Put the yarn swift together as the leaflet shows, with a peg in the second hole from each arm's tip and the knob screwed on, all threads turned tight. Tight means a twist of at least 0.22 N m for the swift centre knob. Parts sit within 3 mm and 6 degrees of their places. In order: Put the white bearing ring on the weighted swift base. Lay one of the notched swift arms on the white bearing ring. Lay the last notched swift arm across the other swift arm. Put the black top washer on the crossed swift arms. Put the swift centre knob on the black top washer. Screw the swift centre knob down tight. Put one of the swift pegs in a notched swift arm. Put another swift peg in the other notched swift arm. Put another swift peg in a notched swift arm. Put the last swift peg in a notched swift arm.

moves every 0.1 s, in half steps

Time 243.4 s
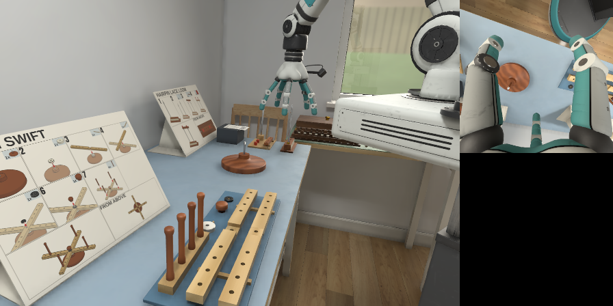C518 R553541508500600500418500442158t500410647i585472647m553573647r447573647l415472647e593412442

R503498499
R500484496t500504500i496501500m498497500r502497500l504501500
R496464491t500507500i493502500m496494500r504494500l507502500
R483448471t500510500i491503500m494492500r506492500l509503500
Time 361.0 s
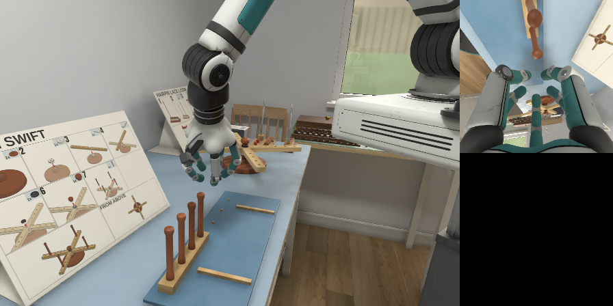C518 R492564410502592539474463589040t500472646i526491646m517523646r483523647l473492646e554426399

R472502445502488501500
R477510461
R488512478
hold
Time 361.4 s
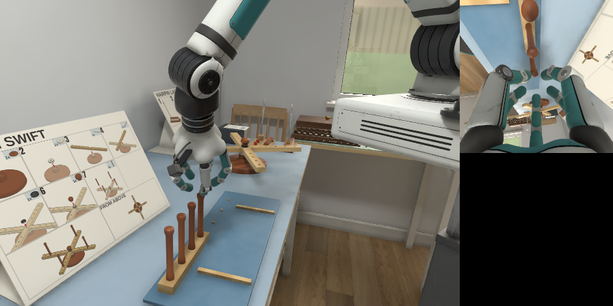C518 R488566403501592539471462588040t500472646i526491646m517523646r483523647l473492646e551429394

R501500498
hold
R502498501
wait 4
R504514500500498500500t500501500i499501500r501499500l501500500
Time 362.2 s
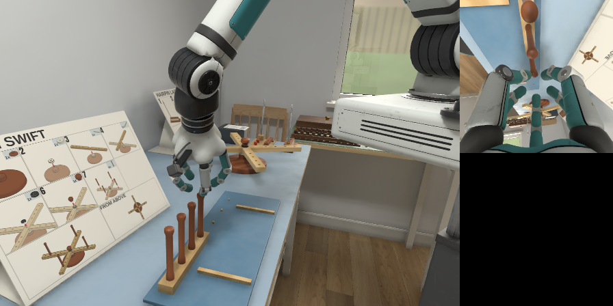C518 R488566403500592539471463588040t500472646i526491646m517523646r483523647l473492646e551429394

R504530500t500504500i496502500m498497500r503496500l504501500
R504538500499498497500t500504500
R502538501t500504500i496502500m498497500r503496500l505501500
R502532501t500504500i496502500m497497500r503496500l505501500
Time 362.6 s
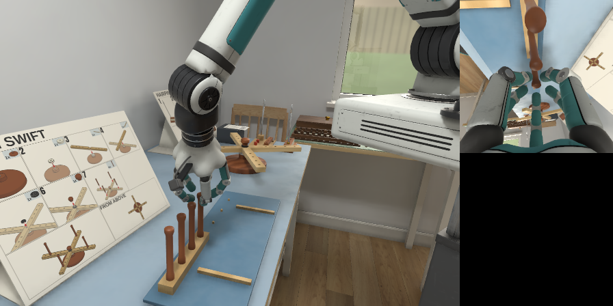C518 R488574403501592539470463588032t500476646i522493646m515520646r486519647l477493646e547434393

R502524501t500504500i496502500m498497500r503496500l505501500
R503512499t500504500i495501500m497497500r503496500l505502500
R503506499t500504500i495501500m498496500r503496500l505502500
Rt500504500i495501500m498496500r503496500l505502500
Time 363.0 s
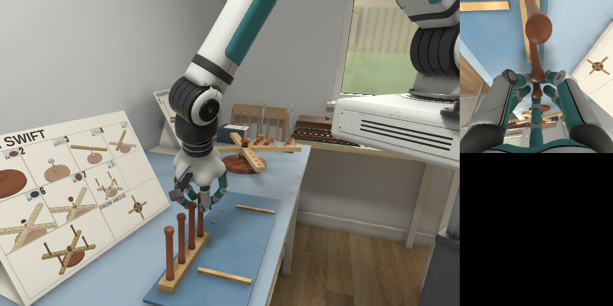C518 R488578403501592539469463588022t500481646i517494647m512517646r489514647l483494647e545436393

R502498501t500505500i495502500m497496500r503495500l505502500
Rt500505500i495502500m497496500r504495500l505502500
Rt500505500i495502500m497496500l505501500
Rt500500499i499500500m497496500r501499499
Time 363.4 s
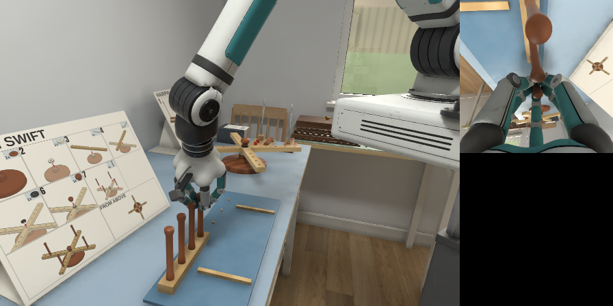C518 R488578403501592539469463588012t500486647i513496648m509512647r492511648l488496647e545436393

Rt500499500m497496500l501500499
Rt500504498i493502496m497497497r505493496l506502496
R502494501t500508497i488504494m495493495r508489494l510503494
R502486501t500510495i485505492m493491492r510487492l514505492
